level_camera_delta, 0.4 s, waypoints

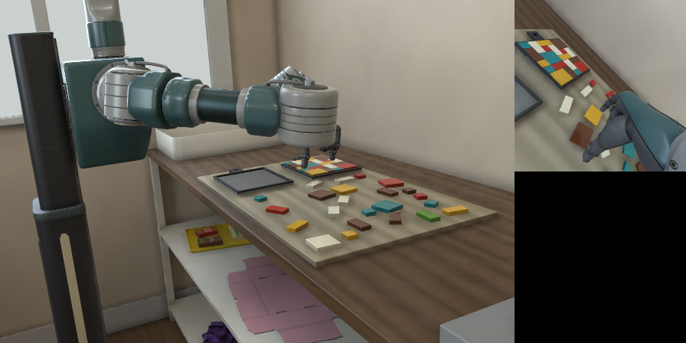R 138 290 1189, 0 100 1, 82 -1 58, 56, tips 15 -4 125, 15 90 124, 6 44 75, -10 40 66, -21 39 60. Base. Camera 400, -2 25 97, 100 7 0

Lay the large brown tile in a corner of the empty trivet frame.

R500540501500500500486t500511496i500490486m500500500r500500500l500500501 B500499500
